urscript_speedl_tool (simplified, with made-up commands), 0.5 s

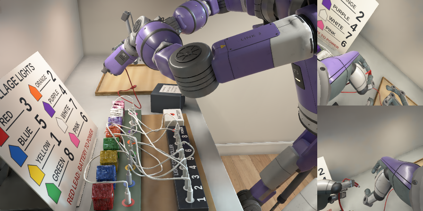R -141 289 1056, -47 64 -61, -83 -7 56, 36, tips 15 12 111, 16 82 112, 6 44 74, -10 40 66. L -162 288 1006, -23 47 85, 68 -55 48, 0, tips 18 -35 107, 19 -55 109, 7 -44 63, -10 -43 56. Base. Camera 465, -1 40 92, 100 1 0

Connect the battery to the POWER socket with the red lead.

right: speedl(in_tool([-0.182, 0.115, -0.068, -0.18, -1.00, -0.15]), a=5)
right: rq_move(160)
right: set_thumb([0.000, 0.000, 0.000])
right: set_index([0.000, 0.000, 0.000])
right: set_middle([0.000, 0.000, 0.000])
right: set_ring([0.000, 0.000, 0.000])
left: speedl(in_tool([0.013, -0.019, -0.041, 0.00, 0.00, 0.00]), a=5)
left: rq_move(254)
left: set_thumb([0.000, 0.000, 0.000])
left: set_index([0.000, 0.000, 0.000])
left: set_middle([0.000, 0.000, 0.000])
left: set_ring([0.000, 0.000, 0.000])
set_base([0.000, 0.000, 0.000])
